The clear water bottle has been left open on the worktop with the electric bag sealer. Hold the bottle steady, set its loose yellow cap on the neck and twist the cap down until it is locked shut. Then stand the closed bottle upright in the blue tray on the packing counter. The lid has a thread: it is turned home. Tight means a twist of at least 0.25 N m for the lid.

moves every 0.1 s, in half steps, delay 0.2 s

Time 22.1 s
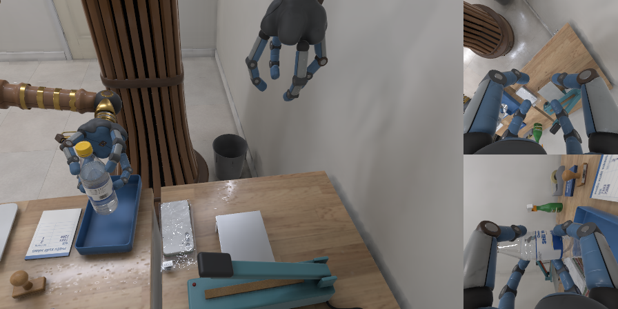C545 R427636363519507402569571518080t500448678i550498679m500548678r452500678e314604422 L534582392500600501598500519069t500544678i544499679m499456678r455500679e434525418

hold
R502496504 L504500504
hold
Rt499515495i476514491r523487491
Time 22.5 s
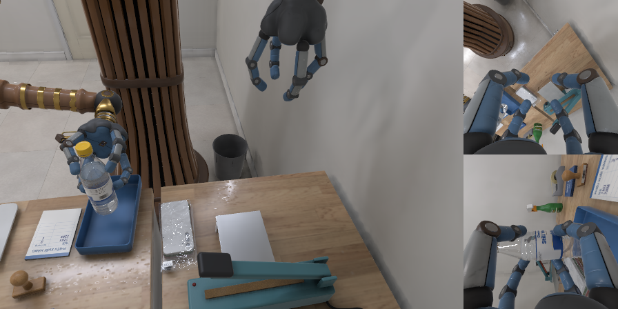C545 R427636363519507402569571518080t500448678i550498679m500548678r452500678e314604422 L534582392500600501598500519069t500544678i544499679m499456678r455500679e434525418

hold
hold
R502508502498502500500
R502522502
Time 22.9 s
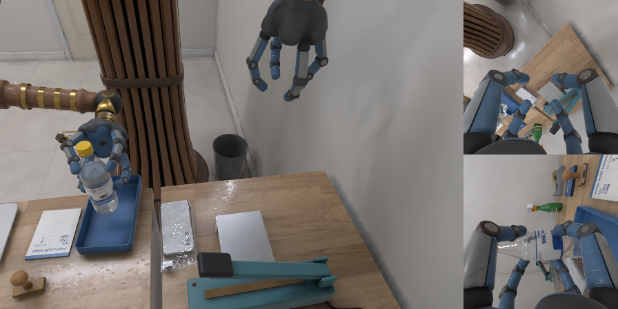C545 R427636363519507402569571518080t500448678i550498679m500548679r452500678e314604422 L534582392500600501598500519069t500544678i544499679m499456678r455500679e434525417

R502536504500504500500
R502544504500506500500
R502542504
R502532504500504500500
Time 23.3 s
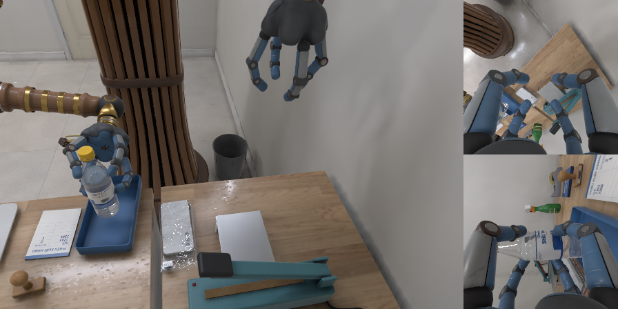C545 R427641363517506402569571516080t500449678i550498679m500548679r452500678e316607423 L534582392500600501598500519069t500544678i544499679m499456678r455500679e434525417

R502520502
R502512502
R500504502
R500502504
